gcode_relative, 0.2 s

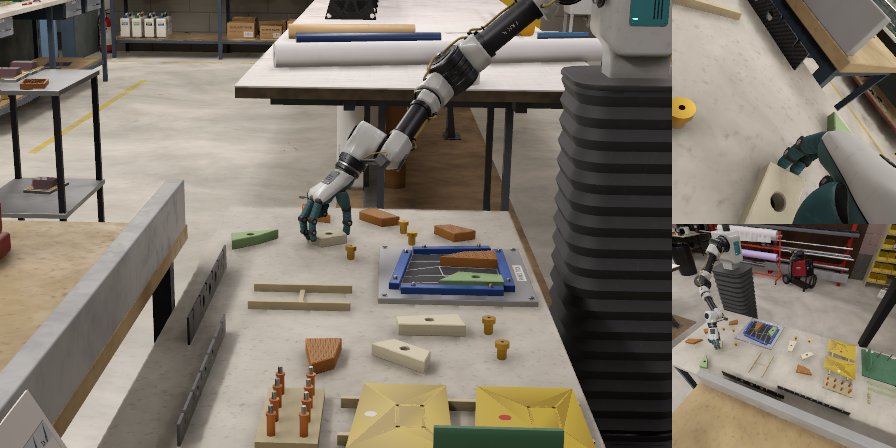R 276 -720 805, 0 0 -100, 54 -84 0, 74, tips 15 1 124, 24 89 126, 6 92 125, -10 40 65, -21 39 58. Base. Camera 2615 -599 1473, -96 -4 -27, -5 100 1

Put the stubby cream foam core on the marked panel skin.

G91 G1 X1.4 Y3.6 Z18.7 A0.0 B0.0 C0.0 S71.9
M100 (middle) 0.0 -1.8 0.0
